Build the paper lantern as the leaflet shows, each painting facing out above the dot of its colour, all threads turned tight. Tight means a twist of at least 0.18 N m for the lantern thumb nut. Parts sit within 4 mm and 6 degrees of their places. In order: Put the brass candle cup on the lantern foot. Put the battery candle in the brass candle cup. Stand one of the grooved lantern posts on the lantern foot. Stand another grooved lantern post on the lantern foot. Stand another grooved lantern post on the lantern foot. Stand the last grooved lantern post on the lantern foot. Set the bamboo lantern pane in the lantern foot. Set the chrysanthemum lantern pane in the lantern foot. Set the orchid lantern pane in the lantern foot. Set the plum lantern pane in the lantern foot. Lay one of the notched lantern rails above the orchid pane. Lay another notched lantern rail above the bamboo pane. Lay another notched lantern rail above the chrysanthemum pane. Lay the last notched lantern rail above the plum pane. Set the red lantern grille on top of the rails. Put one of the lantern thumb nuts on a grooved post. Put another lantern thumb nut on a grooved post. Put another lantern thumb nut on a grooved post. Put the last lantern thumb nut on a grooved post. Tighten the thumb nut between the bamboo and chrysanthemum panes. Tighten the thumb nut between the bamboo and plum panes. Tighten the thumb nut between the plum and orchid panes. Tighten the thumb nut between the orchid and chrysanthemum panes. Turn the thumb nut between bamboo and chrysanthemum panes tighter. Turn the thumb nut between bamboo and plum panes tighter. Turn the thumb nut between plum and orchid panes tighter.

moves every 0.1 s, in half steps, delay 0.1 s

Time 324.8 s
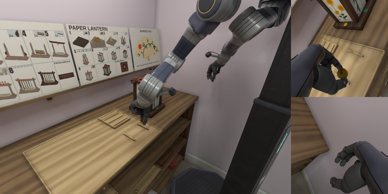C524 R617565487500600500503500600034t515523625i524571626m506571625r490540567l479539560e594488392 L504588393499600499532499405010t515471624i515437625m506456564r490459557l478459551e539528432

L561454572501506499500e552442566
L559454573501506499500e558436563
L556454576501506499500e565428560
L550456579500506497500e571418554
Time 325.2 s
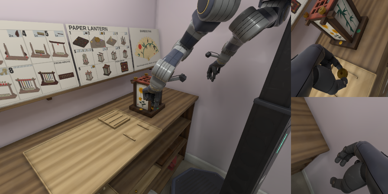C524 R617565487500600500503500600034t515523625i524571626m506571625r490540567l479539560e594488392 L517578409499600499527500404010t515471624i515436625m506455563r490458556l478459551e551516446

L543458583500508497500e574408546
L534460588501508499500e579406533
L524462592500508500500e578402520
L517464593500508500500e573402512
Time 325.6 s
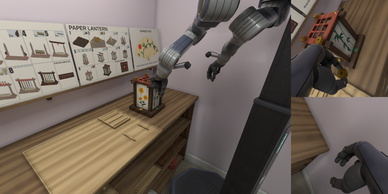C524 R617565487500600500503500600034t515523625i524571626m506571625r490540567l479539560e594488392 L525569428500600499521499402010t515471624i515436625m506455563r490458556l478459551e568496456

L513464594500506500500
L510466594501506501500
L509466595501508501500e550424487
L510466597500508500500
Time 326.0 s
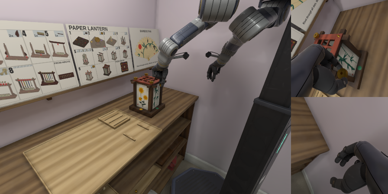C524 R617565487500600500503500600034t515523625i524571626m506571625r490540567l479539560e594488392 L528562449500600499516499401010t515471624i515436625m506455563r490458556l478459551e584477456

L510464597500506500500
L510468594501506501500e528450483
L510476588503508500500e513460491
L507494570
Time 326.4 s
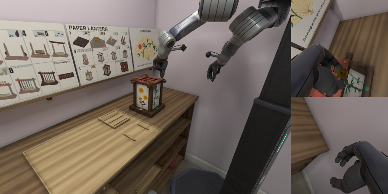C524 R617565487500600500503500600034t515523625i524571626m506571625r490540567l479539560e594488392 L530555470500600500511500401010t515471624i515436625m506455563r490458556l478459551e591463453

L505518538500502500500
L504524513
L501512501
hold
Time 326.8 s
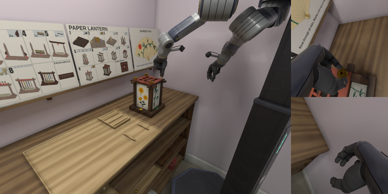C524 R617565487500600500503500600034t515523625i524571626m506571625r490540567l479539560e594488392 L531558478500600499509499400010t515471624i515436625m506455563r490458556l478459551e592463453

hold
L500502497
L500504497499500499500
L499504499
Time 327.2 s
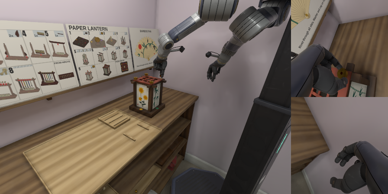C524 R617565487500600500503500600034t515523625i524571626m506571625r490540567l479539560e594488392 L531559478501600499509499400010t515471624i515436625m506455563r490458556l478459551e591464453

L500504500
L501506499
L502506496
L502506496
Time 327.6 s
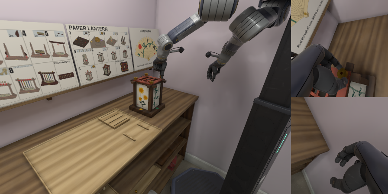C524 R617565487500600500503500600034t515523625i524571626m506571625r490540567l479539560e594488392 L531560478501600499509499400010t515471624i515436625m506455563r490458556l478459551e591465453

L501506499
L501504499
hold
hold
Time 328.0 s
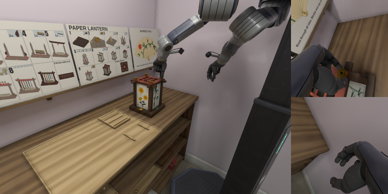C524 R617565487500600500503500600034t515523625i524571626m506571625r490540567l479539560e594488392 L531561478501600499509499400010t515471624i515436625m506455563r490458556l478459551e591466453

hold
Lt500495499i501505499
Lt501500500i500501500
Lt500502500i500499500
Lt500503500i500497500
Lt500503500i500496500
Lt500505500i500494500m500500502r500501502l500501501
Li500495500m500501506r500501504l500501504
Ll500501503
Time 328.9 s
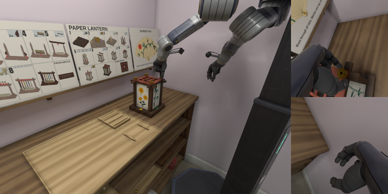C524 R617565487500600500503500600034t515523625i524571626m506571625r490540567l479539560e594488392 L531561478501600499509499400017t515475624i515431625m506455563r490458557l478459551e591466453

Lm500500506r500501506l501501505
Lm500501505l501501504
Lr500500504l501501504
L501498499m500500503r500500502l500500502
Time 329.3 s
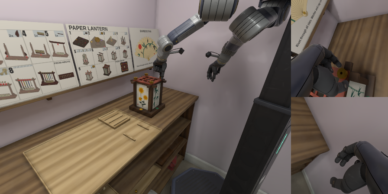C524 R617565487500600500503500600034t515523625i524571626m506571625r490540567l479539560e594488392 L531561478501600499509499400021t515478624i515428625m506456571r490460563l479461557e591466453

L501486499m500500502e499486499
L500464497r500500501l500500501e499466496
L492450497500496500500
L479444498500486500500e506476492
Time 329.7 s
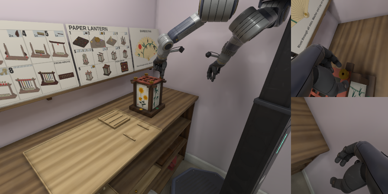C524 R617565487500600500503500600034t515523625i524571626m506571625r490540567l479539560e594488392 L531558478501600499509499400021t515478624i515428625m506457574r490460566l479461559e591463453

L472454496500482500500e513496493
L473468497501484501500e510506496
L480484496501488501500e507508499
hold
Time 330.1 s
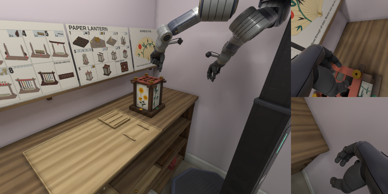C524 R617565487500600500503500600034t515523625i524571626m506571625r490540567l479539560e594488392 L525548477501600499520499402021t515478624i515428625m506457574r490460566l479461560e593460452

hold
hold
R501496499 L501494499
R501486499e500488500 L501484499e500486500
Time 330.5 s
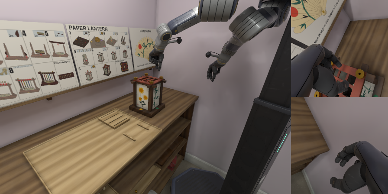C524 R617565487500600500503500600034t515523625i524571626m506571625r490540567l479539560e594488392 L524548477501600499522499403021t515478624i515428625m506457574r490460566l479461560e593460452

R501470499e500472500 L501470499e499470501
R501456499e499458501 L501458499e500458500
R503448497e496450501 L500448497e501452499
R500452497e497454503 L500452497e501456499
